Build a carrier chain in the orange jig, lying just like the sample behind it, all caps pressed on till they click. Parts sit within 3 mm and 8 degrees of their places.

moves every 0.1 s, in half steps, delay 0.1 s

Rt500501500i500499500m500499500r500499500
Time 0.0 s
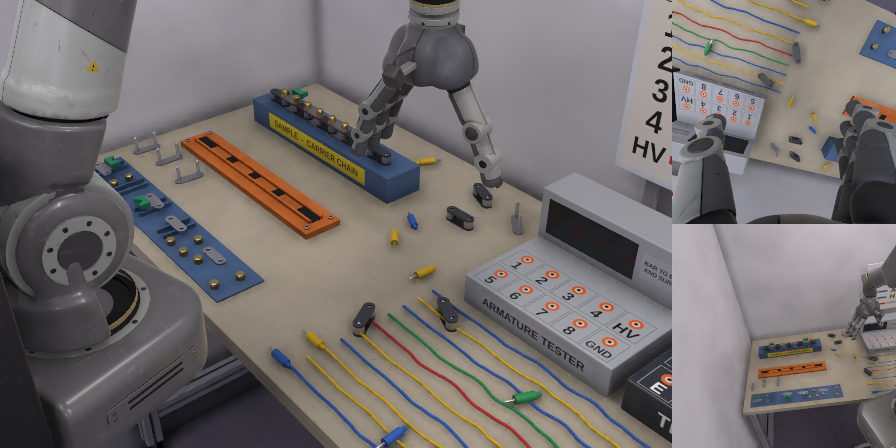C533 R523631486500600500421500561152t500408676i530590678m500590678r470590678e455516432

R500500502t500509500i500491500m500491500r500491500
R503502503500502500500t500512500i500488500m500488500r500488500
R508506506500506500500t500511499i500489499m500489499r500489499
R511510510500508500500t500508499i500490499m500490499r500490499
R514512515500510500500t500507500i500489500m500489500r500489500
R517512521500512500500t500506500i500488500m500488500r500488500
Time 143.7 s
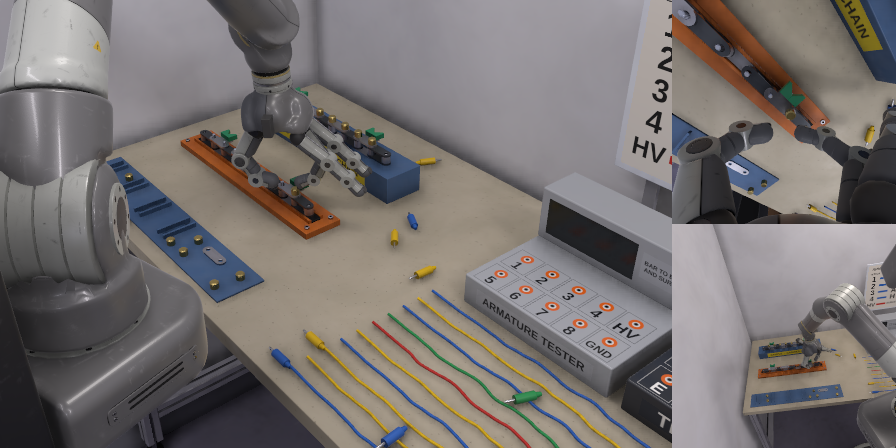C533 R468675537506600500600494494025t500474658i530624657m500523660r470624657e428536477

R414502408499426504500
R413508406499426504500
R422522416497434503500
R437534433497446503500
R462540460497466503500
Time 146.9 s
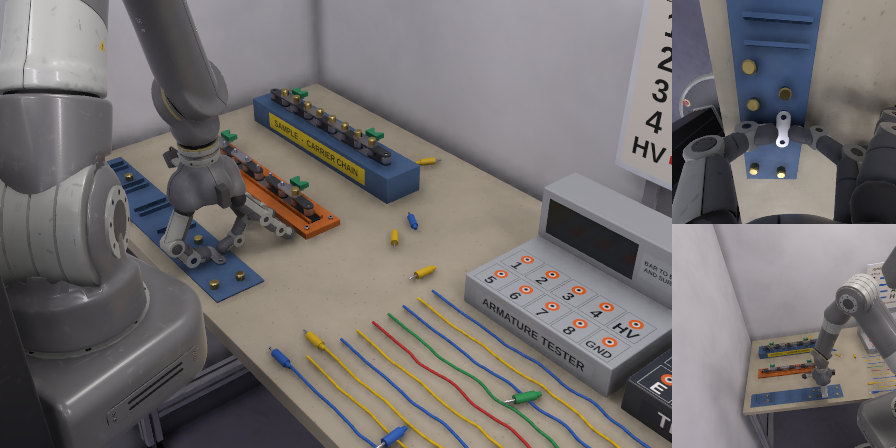C533 R444689512502600502579498561011t500481656i530620661m500515659r470615665e431531471

R500502500i500494505r500498501
R500486502500494500500i500493505m500497499
R502468508500484500500i500497502
R507454521500464500500i500501499r500504497
R510450533500444500500
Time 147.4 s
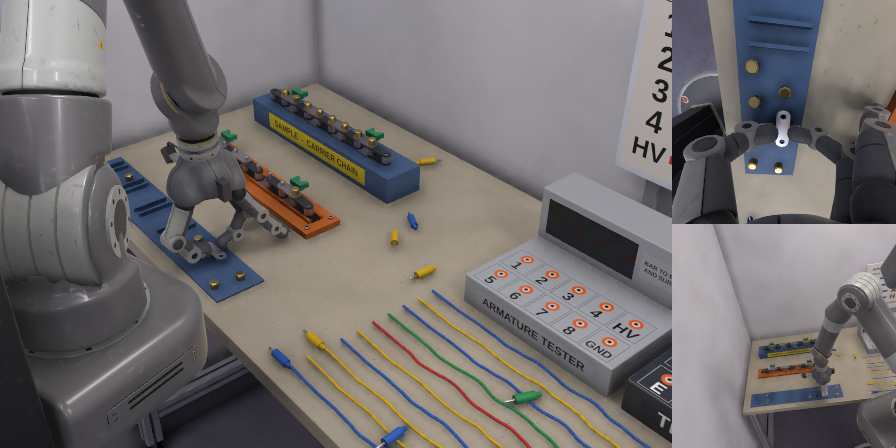C533 R445685513502600502573497568010t500481657i530607671m500514659r470607671e431528467

R511460538498432500500r500507495
R512472542498428500500i500506496m500497499
R512482542500428500500
R512488542500428500500
R512492542500428500500e528512512
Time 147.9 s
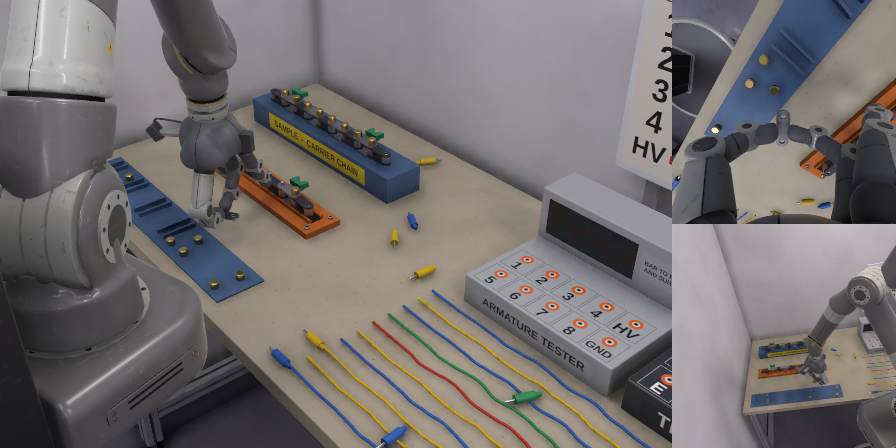C533 R448676523501600502523498597010t500481657i530612668m500514660r470610669e437527465

R512494542500428502500e528514514
R512496540500428502500t500503499i500502499r500505496e532516515
R514496540500428500500
R512498542500428500500
R510500543502428500500i500499500
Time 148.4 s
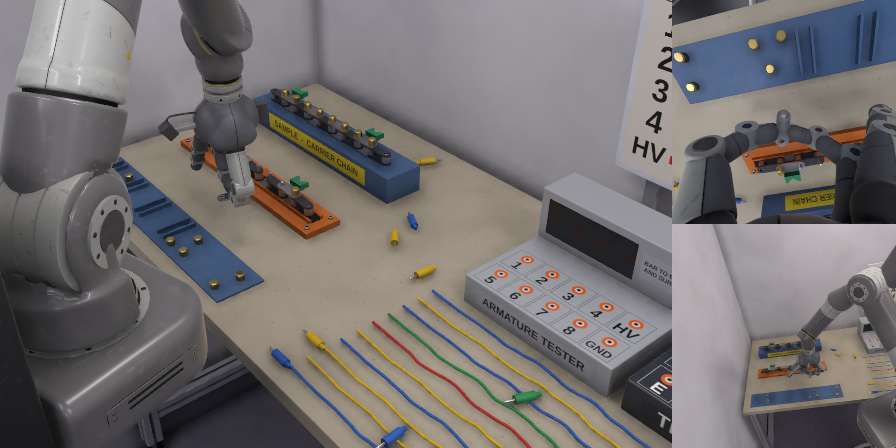C533 R451674536498600501449498586010t500481657i530614666m500515660r470610669e448532470

R512500542502428500500
R512500542500428500500i500497502
R512500542500428500500i500495503
R512500542500428500500
R512500540502428500500
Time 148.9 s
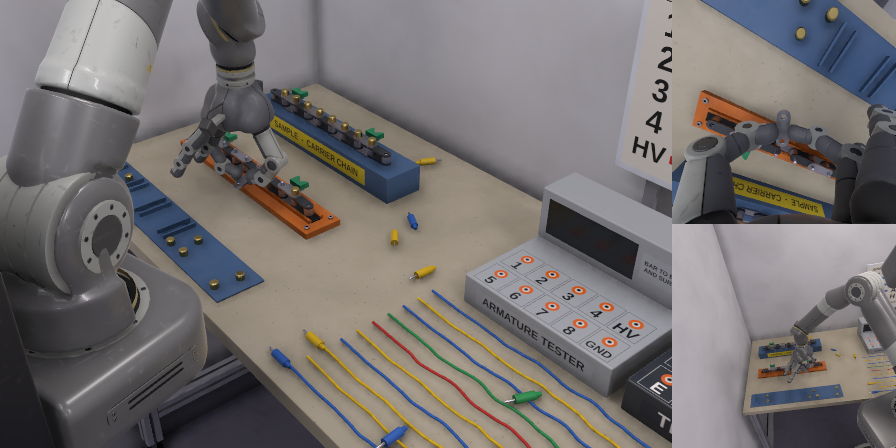C533 R455674548498600500406498533010t500481657i530610668m500515660r470610669e457540475

R510500543502428500500
R510500543500428500500
R512502540500428500500
R511504538500432500500
R508506535500442500500
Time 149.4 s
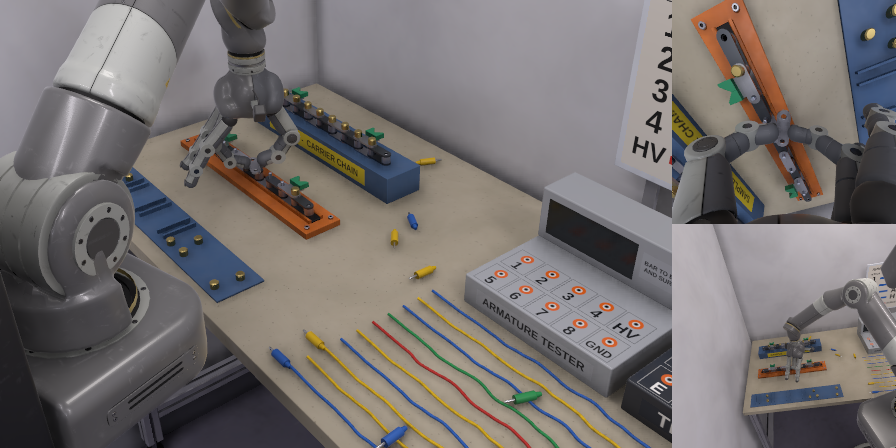C533 R458675559498600499406498465010t500481657i530608669m500515660r470610669e464549480

R506512525502458500500
R506514515502474500500
R504508507502486500500
hold
R498500499
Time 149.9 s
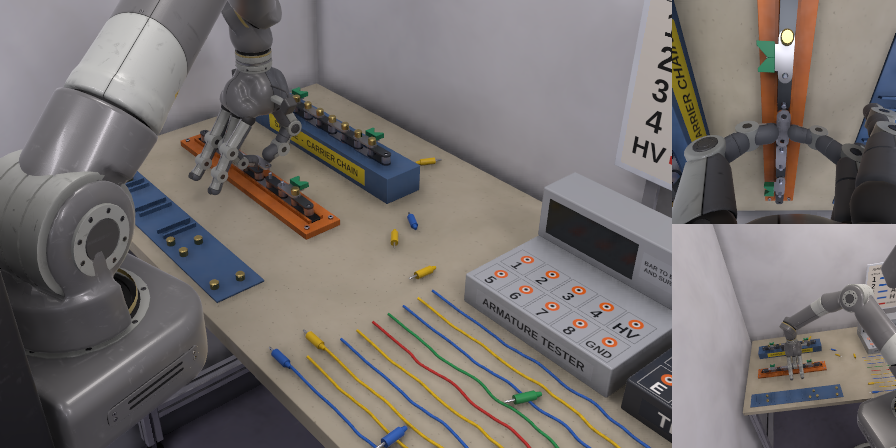C533 R459677564499600499421498439010t500481657i530608669m500515660r470610669e466554483

hold
hold
hold
R500500500498500500500
hold
hold
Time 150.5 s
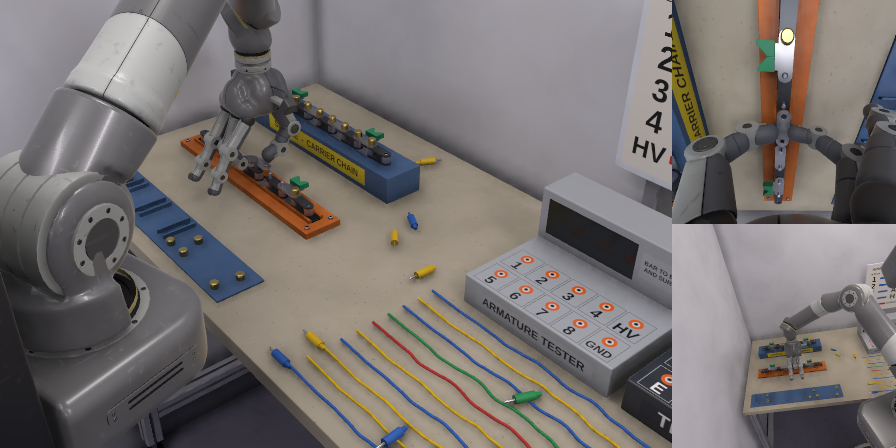C533 R459677564498600498421498439010t500481657i530608669m500515660r470610669e466554483

hold
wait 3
R506500492502500500500
R511500485
R509504487
R503506497
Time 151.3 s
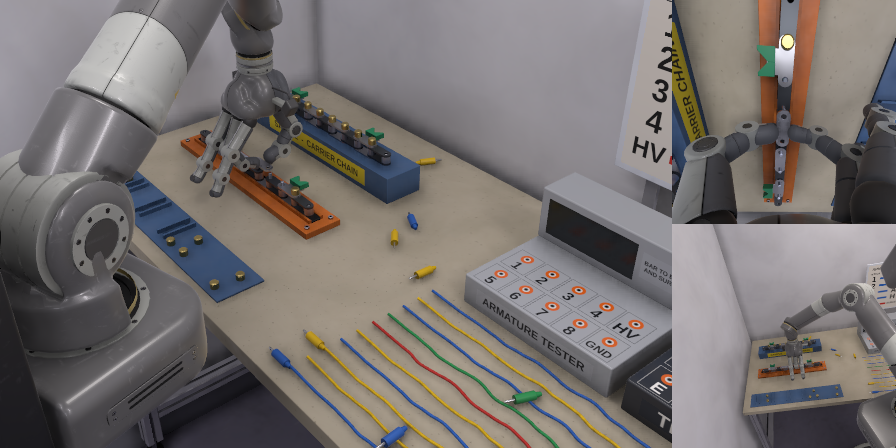C533 R460677562499600499421498439010t500481657i530608669m500515660r470610669e467553482

R500512500
R500512500
R500512500
R500510500
R500506500
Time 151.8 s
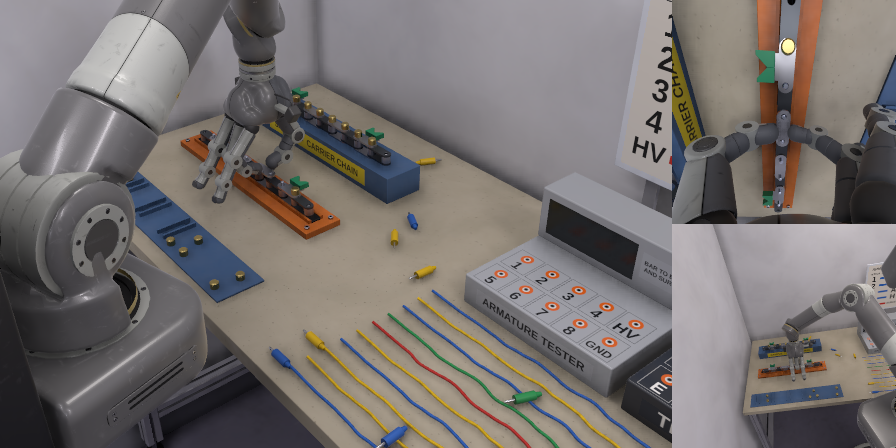C533 R461680562499600499421498439010t500481657i530608669m500515660r470610669e467555483

hold
hold
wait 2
R500502500t500501499m500498499r500503498
Rt500501500m500499500r500501500
Rt500498500m500502500
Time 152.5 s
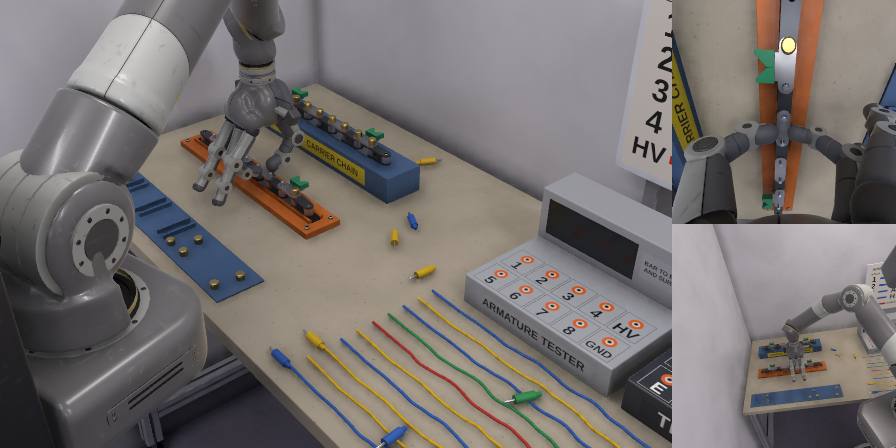C533 R461681562499600499421498439010t500481657i530608669m500515660r470611668e467555483

Rt500497500m500503500
Rt500495500m500505500r500498501
Rt500494500i500508495m500508500r500507495
Rt500495500i500512492r500511492
Ri500513491r500512491
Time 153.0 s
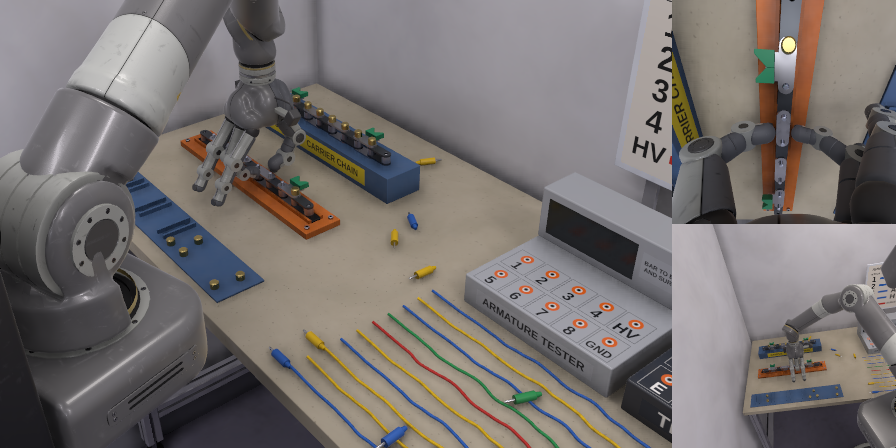C533 R461681562499600499421498439024t500475657i530615665m500522660r470616664e467555483

Ri500508493r500507494
R500498498t500501501i500505496m500499500r500505496
R499484494500502500500i500505496
R499470486500508502500i500505496
R497470451500524502500t500501500r500501498
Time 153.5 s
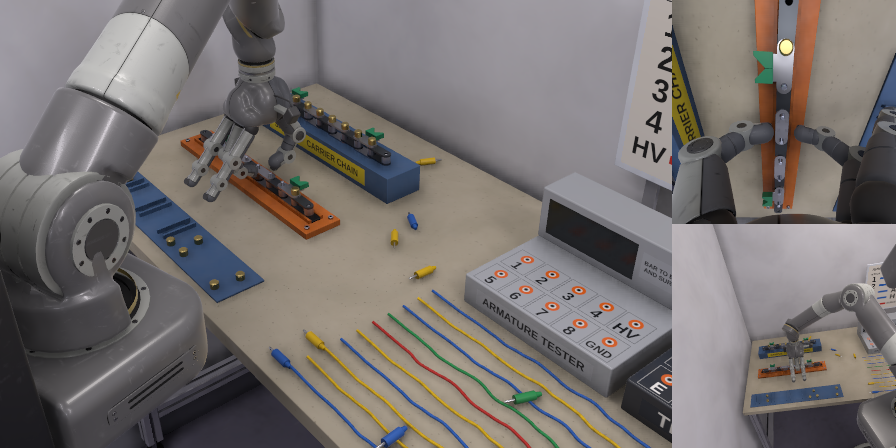C533 R460678561498600499419498441024t500475658i530624658m500523660r470623659e467552481

R496478417499542502500
R494488390499556502500r500504497
R492496381499562502500r500503497
R490498375497564503500i500502498r500504496
R490498375497564503500
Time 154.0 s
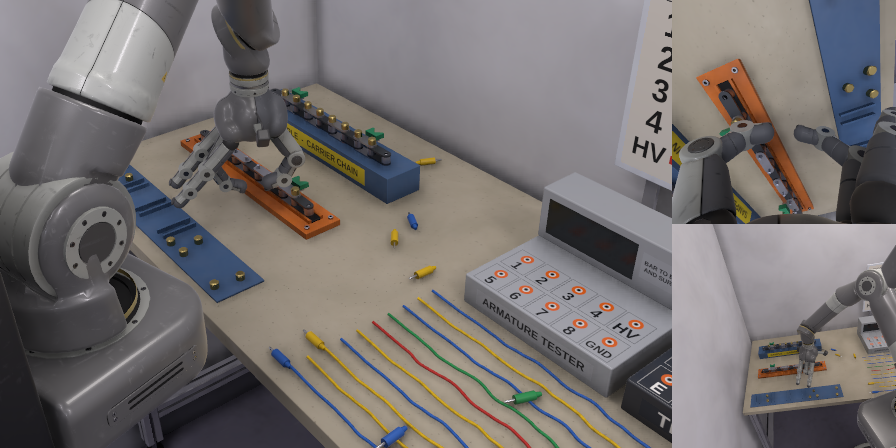C533 R458675532496600500401496489024t500476658i530623658m500522660r470624658e463534464

R491502377499564504500r500501499
R491506379499564504500
R492516389499558502500
R493528405499548502500
R496534439499530502500
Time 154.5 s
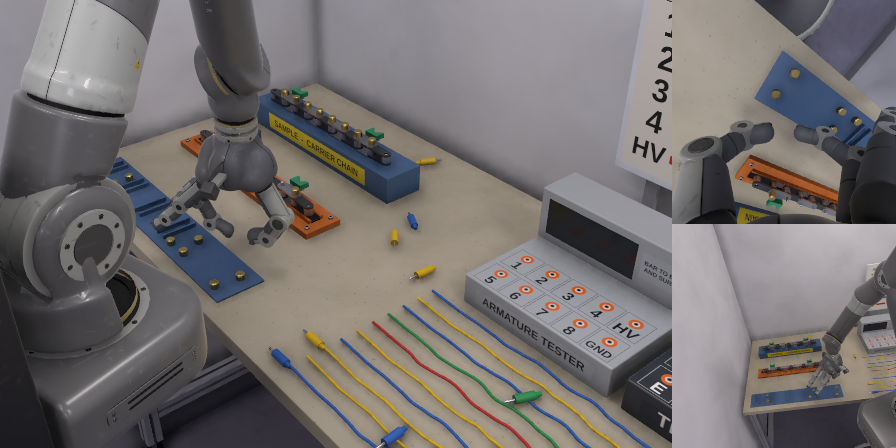C533 R456679501494600504410493544024t500476658i530623659m500522660r470625657e456523451

R499532471498514500500
R500520490
R498506499500500500500
hold
hold
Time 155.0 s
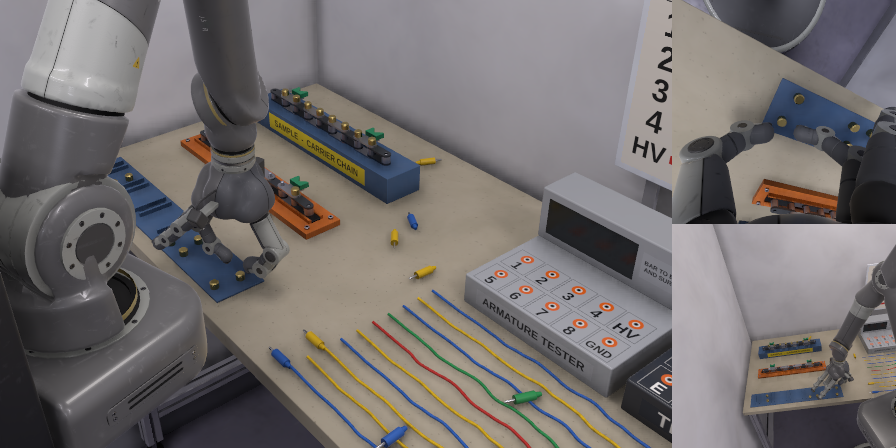C533 R456683497494600504414493550024t500476658i530623659m500522660r470625657e457525453

hold
hold
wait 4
R500506500t500505500i500502498m500495500
R500514498
R500518500m500495500
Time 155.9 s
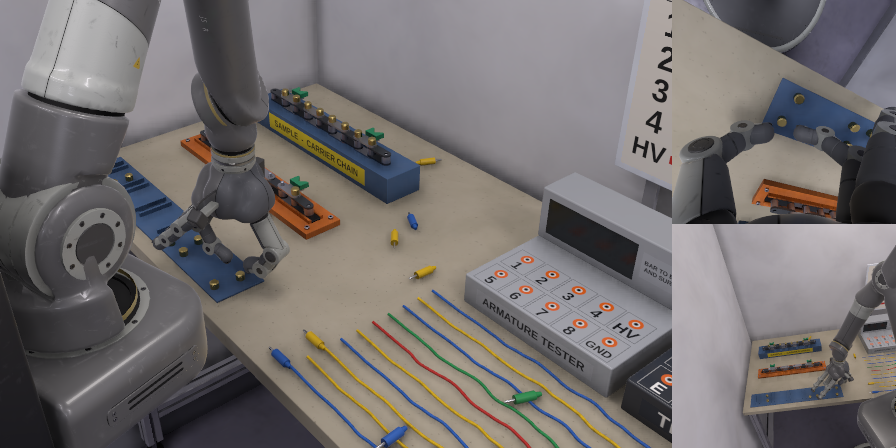C533 R456684497494600504414493550019t500478658i530622659m500520660r470625657e458525454

R500516500t500504500m500495500
R500512500m500495500
R500506500t500503500m500495500
R500502500t500504499m500495500
Rt500504499m500495500
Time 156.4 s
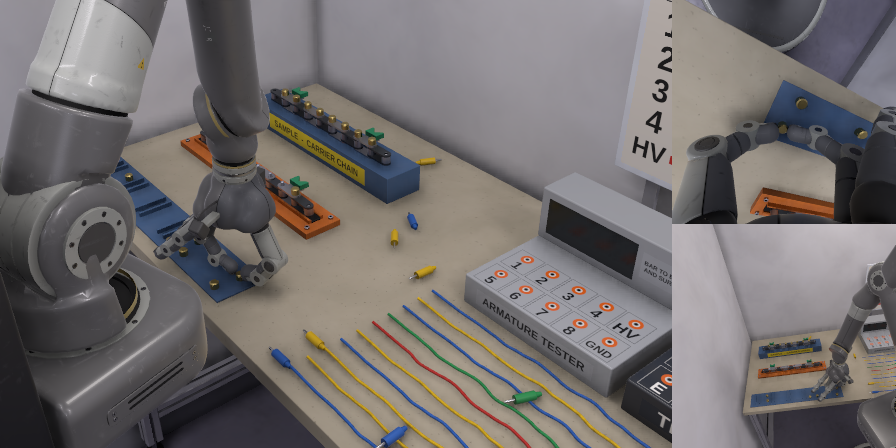C533 R456687497494600504414493550007t500482658i530622660m500513660r470625657e458527457

Rt500500499m500499499
Rt500502498i500501499m500495497r500497503
Rt500505497i500497502m500491494r500493506
Rt500507496i500493505m500488493r500493506
Ri500492506r500492506
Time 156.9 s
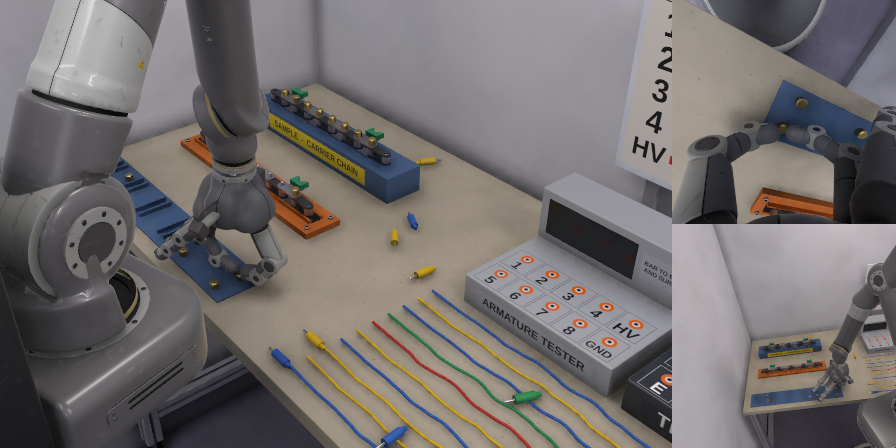C533 R455687497494600504414493550006t500483658i530618663m500512660r470620661e458527457

Ri500495503r500492506
Ri500498501r500492506
Rr500492505
R500498500i500503498r500492505
R500482502500502500500r500492505
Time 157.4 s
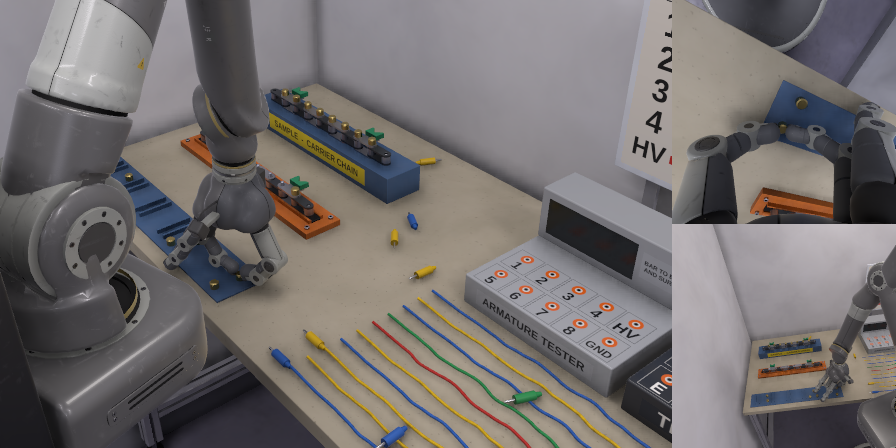C533 R456687497494600504414493550006t500483658i530604673m500512660r470610668e458527457

R502464508500506500500r500492505
R507450527500516500500r500493504
R512446549500530500500
R518454574500544500500
R522466591499556502500
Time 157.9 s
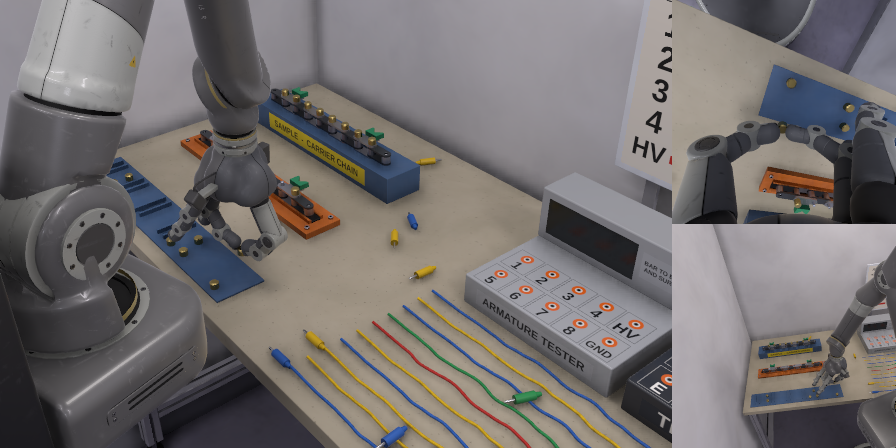C533 R457676505495600505424493564006t500483658i530605672m500512660r470599675e454523451

R525480605499564502500
R529492610500568500500
R527498611501568498500
R526500609501568498500e477538567
R524502601502562500500e477540565
